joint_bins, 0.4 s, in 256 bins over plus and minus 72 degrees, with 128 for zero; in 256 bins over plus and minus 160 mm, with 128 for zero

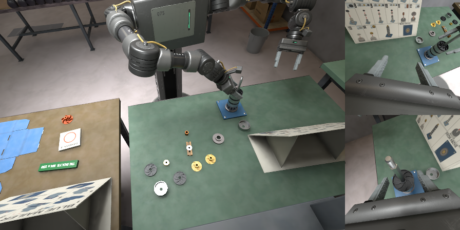R joints 95 -4 -108 96 -28 -13 -72, 474 212 148, 16 69 -71, 98 -22 0, 76. L joints 120 96 -113 120 -53 8 -96, 459 464 215, 58 -41 -71, -57 -82 0, 76. Torso joints 675. Base. Camera 961 -241 790, -57 13 -81, 29 95 -5

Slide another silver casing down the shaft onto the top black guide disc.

136 138 130 146 120 117 147 177 128 128 128 128 128 128 128 177 129 128 128 128
